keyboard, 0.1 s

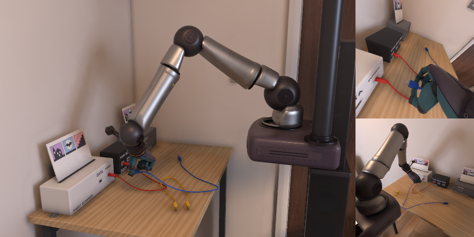R -159 497 1175, -24 96 14, 46 -1 89, 4, tips 17 33 106, 19 61 107, 7 45 63, -10 43 55, -22 42 51. Base. Camera 551, 0 24 97, 100 1 0

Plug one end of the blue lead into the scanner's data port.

> a8 f6 s6 q1 l1 x4
